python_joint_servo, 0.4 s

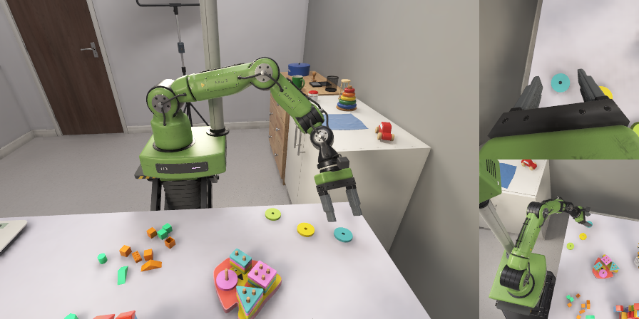R joints -85 71 -19 73 22 17 -123, 325 511 73, 66 16 -73, 23 -97 0, 70. Torso joints 201. Camera 831 215 559, -86 2 -51, 4 100 -3
arm.servo_j([-1.479, 1.239, -0.332, 1.271, 0.392, 0.305, -2.142])
arm.gripper.move(0.070)
torso.move(0.201)

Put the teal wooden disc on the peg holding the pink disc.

arm.servo_j([-1.481, 1.274, -0.334, 1.242, 0.397, 0.306, -2.133])
